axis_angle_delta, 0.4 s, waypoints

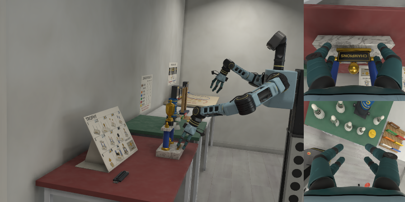R 455 -345 364, 41 -11 -91, 33 -91 25, 48, tips 19 -32 131, 19 32 131, -19 33 131, -19 -33 131. L 582 263 70, 40 1 -92, -1 100 0, 105, tips 19 61 131, 19 -61 131, -19 -60 131, -19 59 131. Base. Camera 317 2115 587, 25 -96 -14, -96 -26 6

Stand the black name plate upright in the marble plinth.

right rotation: -0.55 0.83 -0.05 0.1; gripper: 4.9; thumb: 0.0 0.0 0.0; index: 0.0 0.0 0.0; middle: 0.0 0.0 0.0; ring: 0.0 0.0 0.0
left position: -1.2 -0.1 2.3; rotation: -0.77 -0.64 -0.02 0.2; gripper: 10.1; thumb: 0.0 -0.2 0.0; index: 0.0 0.1 0.0; middle: 0.0 0.1 0.0; ring: 0.0 0.0 0.0
base: 0.0 0.0 0.0
